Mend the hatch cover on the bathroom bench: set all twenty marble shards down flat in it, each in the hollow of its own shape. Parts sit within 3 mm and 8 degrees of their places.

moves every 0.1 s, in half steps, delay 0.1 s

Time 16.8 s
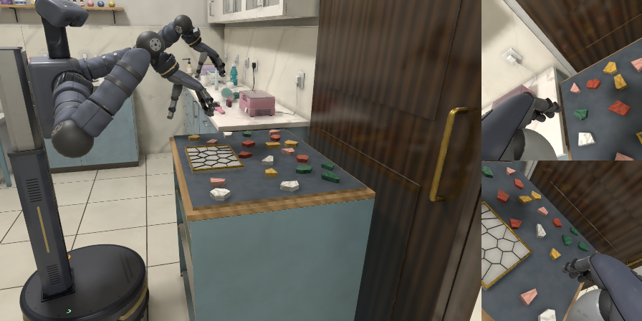C521 R462560501500600500589500546096t515488623i521606624m504606625r487607622l472604602e396565452 L469546616500600500411500454096t515512623i521394624m504394625r487393622l472396602e389528653

hold
B500500495
B500500483
B500500466
R498500496 B500500451
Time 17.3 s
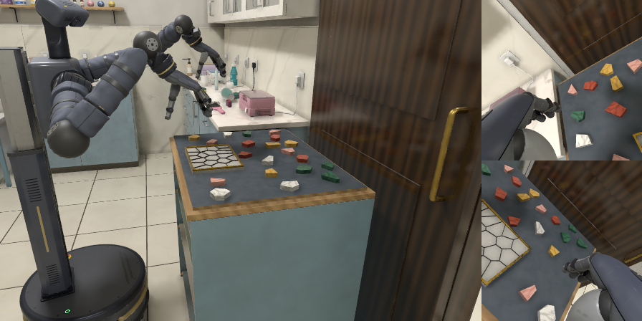C521 R460560497500600500590500543096t515488623i521606624m504606625r487607622l472604602e394565450 L470546612500600500410500457096t515512623i521394624m504394625r487393622l472396602e390528652

L500498492 B500500439
R498500496 B500500432
R498500498 B500500429
B500500432
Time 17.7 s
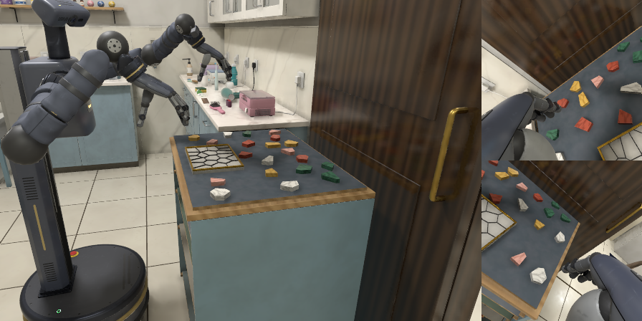C521 R441560469500600500597500523096t515488623i521606624m504606625r487607622l472604602e366566438 L476546580500600500403500477096t515512623i521394624m504394625r487393622l472396602e407528635

B500500438
B500500448
B500500462
L500500504 B500500479
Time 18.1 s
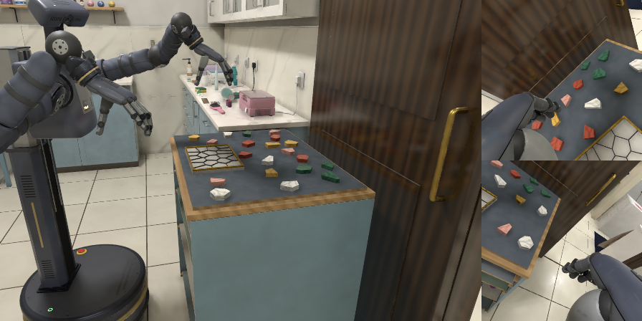C521 R424560452500600500600500507096t515488623i521606624m504606625r487607622l472604602e345566433 L476546555500600500400500493096t515512623i521394624m504394625r487393622l472396602e416528621

R502498504 B503500490
R504498506 L502502508 B512500485
R504500504 L504502504 B525499469
L506504496 B538498452
